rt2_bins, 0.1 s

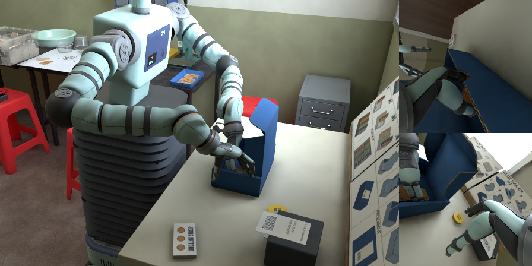R 499 -401 900, 12 7 -99, 89 44 14, 80, tips 12 -7 104, 18 86 105, 3 86 105. L 485 -231 800, 47 -2 -88, 3 100 -1, 57, tips 12 -6 104, 17 -78 106, 3 -73 105. Base. Camera 685 -1211 1462, -29 84 -47, 94 33 2

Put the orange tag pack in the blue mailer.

0 145 133 126 126 132 124 1 128 128 128 128 128 128 128 128 128 128 128 140 128 128 128 16 128 132 128 128 125 128 128 124 128 128 128 128
